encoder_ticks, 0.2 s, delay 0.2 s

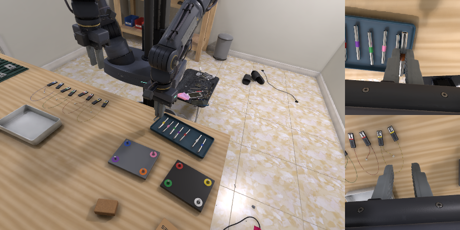R joints -38 39 -5 67 -13 85 50, 479 19 217, 0 0 -100, 23 97 0, 26. L joints 3 28 1 93 -24 60 -3, 491 265 76, 1 0 -100, -22 -97 0, 7. Torso joints 424. Camera 967 420 548, -71 -15 -69, -30 95 10
1610,2494,1989,2813,1897,3020,2613,26,2085,2367,2065,3102,1775,2734,2017,7,424

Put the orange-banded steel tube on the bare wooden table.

1610,2494,1989,2813,1897,3019,2613,26,2011,2403,2068,3158,1758,2677,2129,0,424
